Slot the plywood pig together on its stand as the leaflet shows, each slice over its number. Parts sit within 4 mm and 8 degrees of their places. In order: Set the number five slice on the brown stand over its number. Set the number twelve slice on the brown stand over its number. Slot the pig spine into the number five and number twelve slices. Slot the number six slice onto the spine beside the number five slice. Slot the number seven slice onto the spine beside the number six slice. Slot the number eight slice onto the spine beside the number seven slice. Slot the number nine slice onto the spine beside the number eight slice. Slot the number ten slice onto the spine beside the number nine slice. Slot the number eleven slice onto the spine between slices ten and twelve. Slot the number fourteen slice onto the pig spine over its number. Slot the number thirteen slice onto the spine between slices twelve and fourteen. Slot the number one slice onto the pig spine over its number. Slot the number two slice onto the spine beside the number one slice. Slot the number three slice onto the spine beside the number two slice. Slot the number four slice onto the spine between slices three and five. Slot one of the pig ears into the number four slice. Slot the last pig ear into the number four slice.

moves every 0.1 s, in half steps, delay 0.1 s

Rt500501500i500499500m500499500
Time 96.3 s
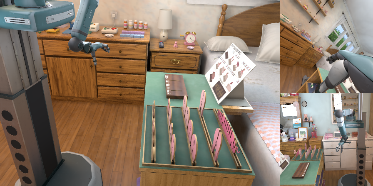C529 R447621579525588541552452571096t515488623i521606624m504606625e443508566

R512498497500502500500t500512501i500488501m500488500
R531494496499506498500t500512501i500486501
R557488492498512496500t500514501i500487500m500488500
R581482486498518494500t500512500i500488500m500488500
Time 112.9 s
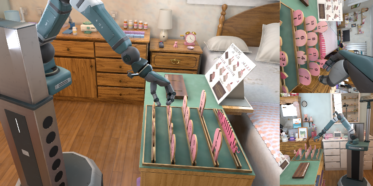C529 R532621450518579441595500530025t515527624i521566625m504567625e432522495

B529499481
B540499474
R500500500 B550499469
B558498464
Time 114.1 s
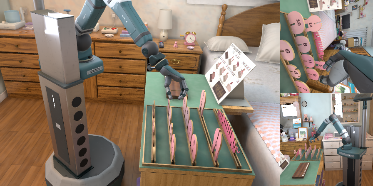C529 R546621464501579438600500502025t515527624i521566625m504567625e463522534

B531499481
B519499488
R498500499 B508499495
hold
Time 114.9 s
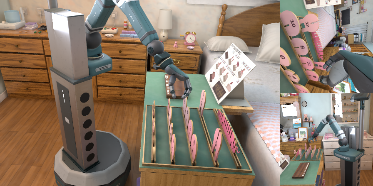C529 R550621466497579438600500496025t515527624i521566625m504567625e471522542

R559500447
R575500436
R582500430
R584500428
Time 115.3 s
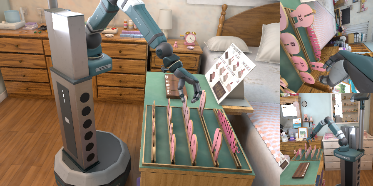C529 R561621456497579439600501496025t515527624i521566625m504567625e478529535

R584498428
R582498430
R573500438
R559500450
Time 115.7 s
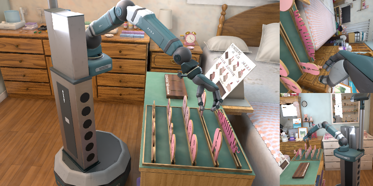C529 R578621441497579439600501496025t515527624i521566625m504567625e489546526

R535498471
hold
hold
hold
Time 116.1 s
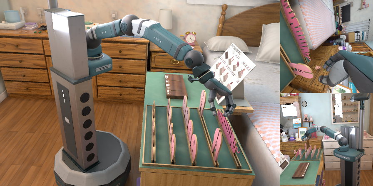C529 R586621434497579439600501496025t515527624i521566625m504567625e494559521

R504524495
R507546491
R507560491
R505554494500502497500
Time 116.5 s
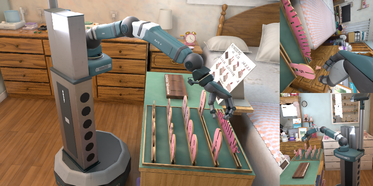C529 R587626433497579439600501496025t515527624i521566625m504567625e495562521

R501534498
R500512500
hold
hold
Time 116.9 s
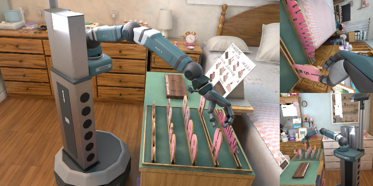C529 R587633432498579439600499495025t515527624i521566625m504567625e496567519

R500514500499498502500t500505500i500496500m500496500
R500528500500498503500
R500532500t500505500i500496500m500495500
R500526500t500505500i500496500m500495500
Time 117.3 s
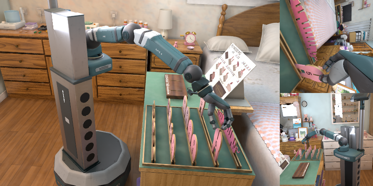C529 R587637432497579439600501496017t515531624i521563625m504564625e496568519

Rt500504500i500496500m500495500
R500504500t500504500i500496500m500495500
Rt500505500i500496500m500495500
Rt500505500i500496500m500495500
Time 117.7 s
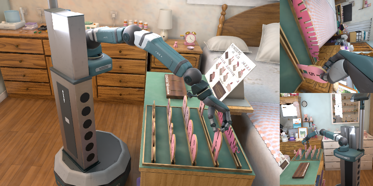C529 R587639432497579439600501496007t515536624i521558625m504558625e497570519

Rt500505500i500495500m500495500
Rt500500499i500495500m500500499
Rt500505498i500498499m500499499
Rt501512495i499496497m500497498
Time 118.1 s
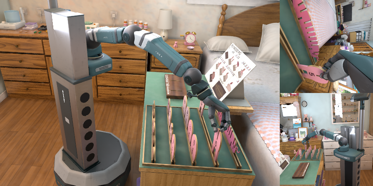C529 R587639432497579439600501496003t515536625i521555626m504555625e497570519

Rt502518494i499493496m500495498
R500498500i499491496
R499490502m501494498
R499478502
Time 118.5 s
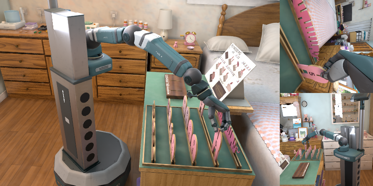C529 R587639432497579439600501496001t515539624i521555625m504555625e497570519

R500462500m500494497
R500448500
R500428500
R500408500
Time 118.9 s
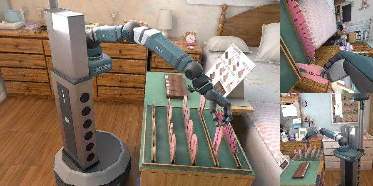C529 R587631432497579439600501496001t515539624i521555625m504555625e496567519

R499400502
R499398502
R503398502498498499500
R508404506494496498500
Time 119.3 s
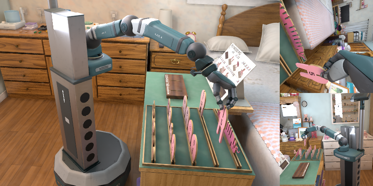C529 R587610432497579439600500496001t515539624i521555625m503555625e494560521

R518426516485490496500
R525454527478486493500
R524480531478486493500
R515494529481488495500
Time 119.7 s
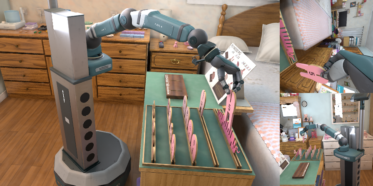C529 R592596436505571430600497504001t515539624i521555625m503555625e493553525

R507500518490494497500
hold
Rt501515494m501494497
hold
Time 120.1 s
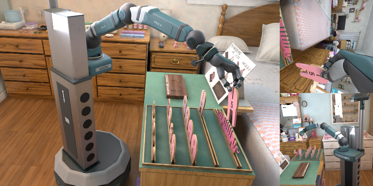C529 R593596439509566426600495508001t515539624i521555625m503555625e492547528

hold
B498500503
B494500510
B489500518
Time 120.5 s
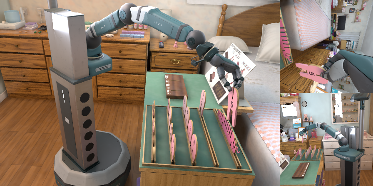C529 R594596440510566426600495508001t515539624i521555625m504555625e492547528

B484500525
R502500501 B480499532
B476499539
R500500503 B472499545
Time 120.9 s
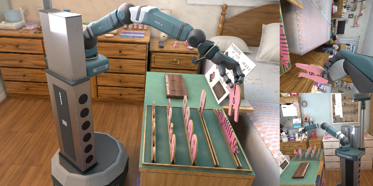C529 R599596449516567427598495517001t515539624i521555625m504555625e490548528

R497498500499500499500t500514495 B468499549
B464498557
R501500501 B460498563
B457497568
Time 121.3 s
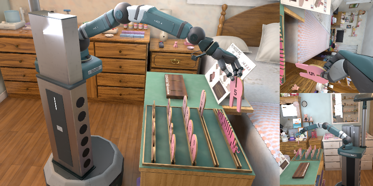C529 R605596466527566430595495532001t515539624i521555625m504555625e486547528

B455497572
B453497576
R500500500498500501500 B450496578
B448496583
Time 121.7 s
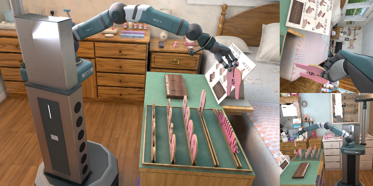C529 R610596491541566437586495551001t515539624i521555625m504555625e480547527

R501500502500500500500 B447496585
B446496585
B445495587
B445495588
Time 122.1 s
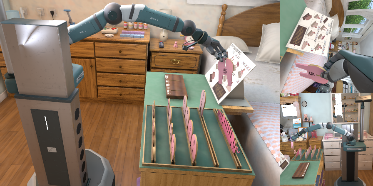C529 R608596522556566449570495571001t515539624i521555625m504555625e474547524

B446495586
B446495584
B447495583
B449496580
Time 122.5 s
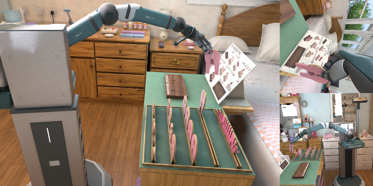C529 R598596552567566466550495587001t515539624i521555625m504555625e468547520

B450496577
B452496576
B454496573
B458496567
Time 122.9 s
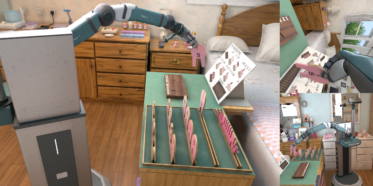C529 R584596575573566482529495596001t515539624i521555625m504555625e464547514

R500500500 B461497561
B464497556
R501498498 B468498549
B471498543
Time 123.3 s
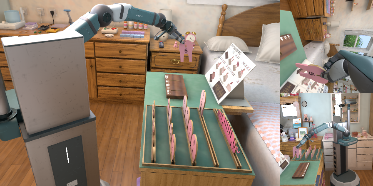C529 R568596592575566495511495599001t515539624i521555625m504555625e462547509

R500500500 B476498536
B480499530
R501500498 B485499522
B489499516
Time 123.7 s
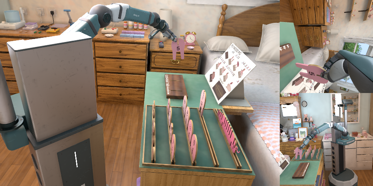C529 R559596599575566503500495600001t515539624i521555625m504555625e461547506

R501500498 B493499511
hold
hold
hold
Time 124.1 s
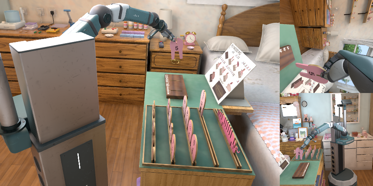C529 R557596600575566504498495600001t515539624i521555625m504555625e462547504

R510502509494500506500 B500500500
R519510518489500509500
R519546518489500509500
R511580512493500507500i500491497m500493496
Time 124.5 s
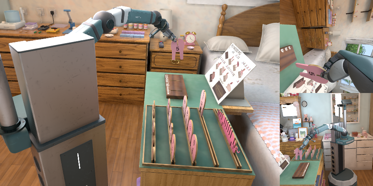C529 R560598602572569501499500600001t515539624i521555625m504555625e464554507

R507598504
R503602502
R500604500
R497596501
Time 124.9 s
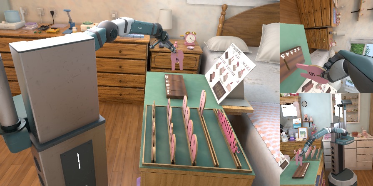C529 R561618603570571499499502600001t515539624i521555625m503554625e467565510

R498576499
R500552500
R500526500
hold
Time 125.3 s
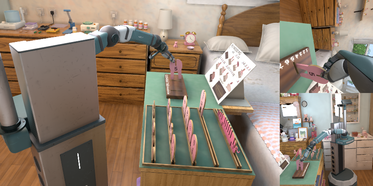C529 R561633603570571499499502600001t515539624i521555625m503554625e469571512

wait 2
R500500500
hold
R498500499498502503500
R498498499498502506500
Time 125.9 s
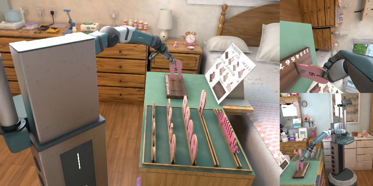C529 R561633603571571499499502600001t515539624i521555625m503554625e469571512

hold
hold
R498498499
R497500498
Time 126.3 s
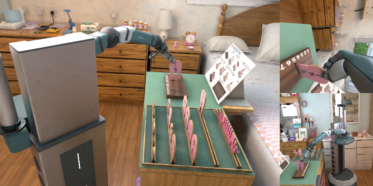C529 R561633603569573498500503600001t515539624i521555625m503554625e469572512

hold
R498504499
R500508500
R500510500
